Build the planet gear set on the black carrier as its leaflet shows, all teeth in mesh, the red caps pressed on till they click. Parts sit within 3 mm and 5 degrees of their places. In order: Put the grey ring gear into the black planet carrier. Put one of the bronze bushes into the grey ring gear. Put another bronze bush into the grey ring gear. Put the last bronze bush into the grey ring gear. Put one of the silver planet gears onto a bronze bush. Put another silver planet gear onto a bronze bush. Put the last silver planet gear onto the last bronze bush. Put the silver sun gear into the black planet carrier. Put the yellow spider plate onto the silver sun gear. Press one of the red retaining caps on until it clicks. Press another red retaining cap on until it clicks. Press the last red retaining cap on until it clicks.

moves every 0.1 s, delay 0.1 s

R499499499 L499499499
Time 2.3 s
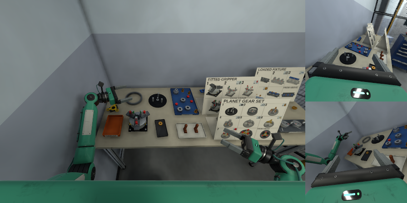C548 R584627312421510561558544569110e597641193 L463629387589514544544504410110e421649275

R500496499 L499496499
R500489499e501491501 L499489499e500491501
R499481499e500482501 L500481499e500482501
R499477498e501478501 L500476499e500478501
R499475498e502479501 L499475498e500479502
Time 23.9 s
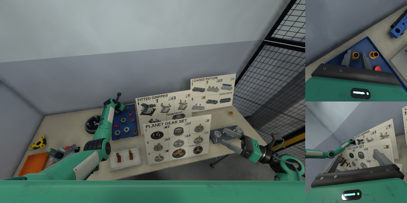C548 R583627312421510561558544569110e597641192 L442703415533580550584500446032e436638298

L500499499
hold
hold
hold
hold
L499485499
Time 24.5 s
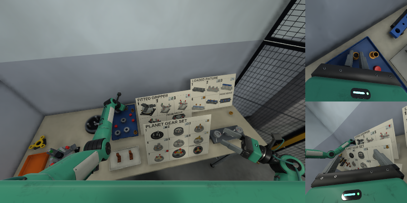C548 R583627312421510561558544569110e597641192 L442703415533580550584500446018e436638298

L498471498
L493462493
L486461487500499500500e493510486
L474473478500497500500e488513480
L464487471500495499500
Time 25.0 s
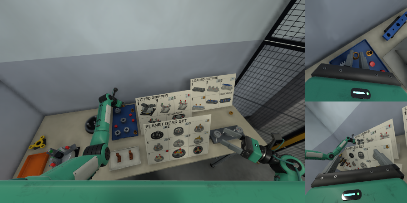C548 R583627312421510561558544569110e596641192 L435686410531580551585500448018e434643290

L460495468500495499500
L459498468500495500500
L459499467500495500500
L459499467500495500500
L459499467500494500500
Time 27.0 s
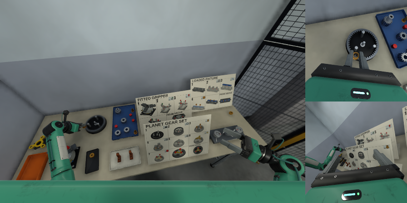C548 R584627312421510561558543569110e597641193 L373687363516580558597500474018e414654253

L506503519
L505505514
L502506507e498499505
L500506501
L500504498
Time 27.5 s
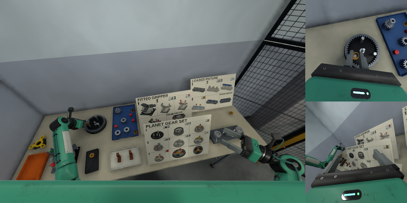C548 R584627312421510561558544569110e597641193 L375691369516580558597500474018e414653258

hold
L500500499
hold
L500500499
L500507499
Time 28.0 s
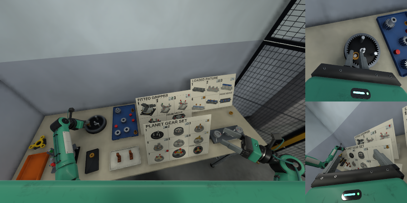C548 R584627312421510561558544569110e597641193 L375691369516580558597500474018e414653258

L500515499
L500518499
L500516499
L500513499
L500509499
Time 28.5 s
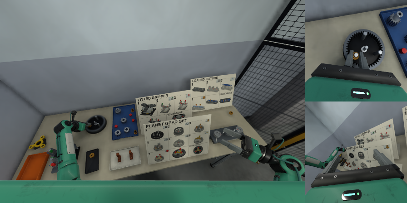C548 R584627312421510561558544569110e597641193 L376701369516580558597500474018e415653258

hold
L500500498
hold
hold
L500500499500500500510
L500500499500500500507
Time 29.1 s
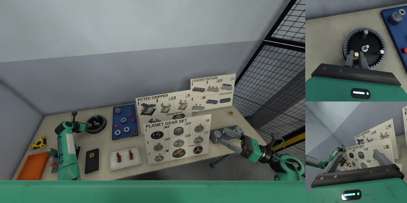C548 R584627312421510561558544569110e597641193 L375701369516579559597500474018e415653258

hold
hold
hold
hold
L500485500
L504471501
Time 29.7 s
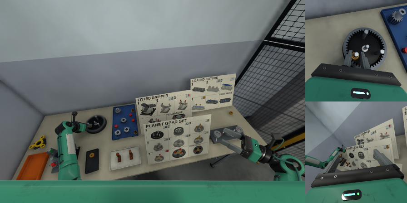C548 R584627312421510561558544569110e597641193 L376697369516579559597500474025e415653258

L516468507500502500500
L530473513500503500503
L539484519500504500500e512500511
L546495522500506500500e514499513
L547501523500506500500e516499515
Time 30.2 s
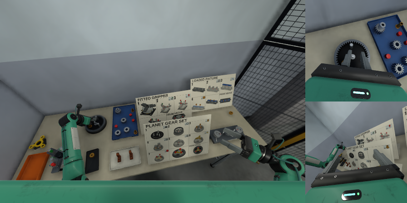C548 R584627312421510561558544569110e597641193 L392688377519580557595500468028e420653262

L547502522500506500503
L546501521500506500500
L547500522500506500500
L546501522500506500500
L546501522500506500503
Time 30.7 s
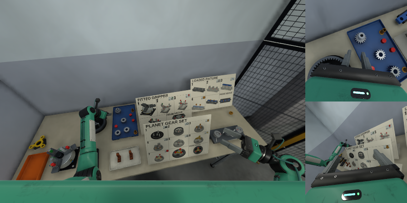C548 R583627312421510561558544569110e597641193 L421690391526580554590500456035e430652272

L545501521500506500500
L545501521500506500500e514492519
L546501522500506500500
L545501522501506500503
L546502521501506499500
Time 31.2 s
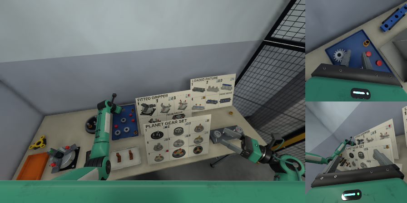C548 R583627312421510561558544569110e597641193 L446691403532580551584500446037e440647283

L542505519500505500500
L530512514500503500500
L514519506500502500500
L504514501
hold
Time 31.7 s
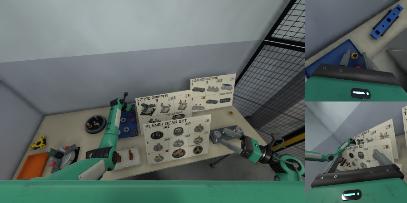C548 R583627312421510561558544569110e596641192 L458698409535580549581500442037e444643290

hold
L499499498
hold
hold
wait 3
L498505500500500500495
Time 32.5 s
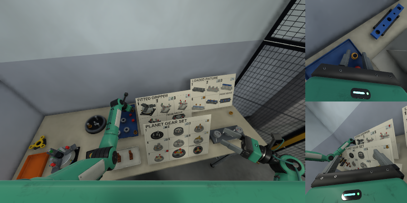C548 R583627312421510561558544569110e597641193 L458698409535580549582500442037e444643290

L498511500
L498511500
L499509499
L499505499
hold
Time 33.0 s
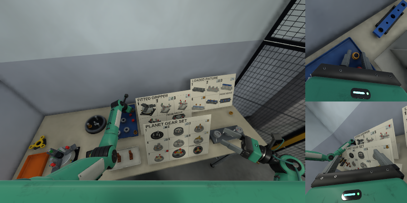C548 R583627312421510561558544569110e597641192 L457703409535580549582500442032e444642291

hold
L500499499500499500468
hold
hold
L499499499
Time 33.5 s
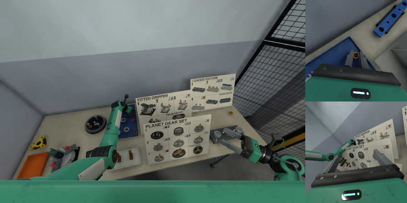C548 R583627312421510561558544569110e597641193 L457703409534580549582500443018e444642291

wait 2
L499485499
L497470498e497503496
L487463493
L474465488500499499500
L462476483501497499500
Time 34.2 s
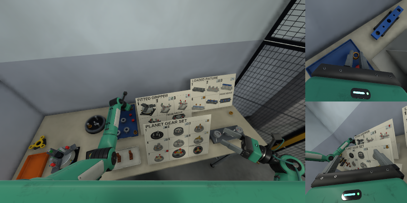C548 R583627312421510561558544569110e596641192 L453691407534580549582500443018e442645287

L454490480500495500500
L451495479500495500500
L450496479500496500500
L450497479500496500500
L451497479500495500500e477505485
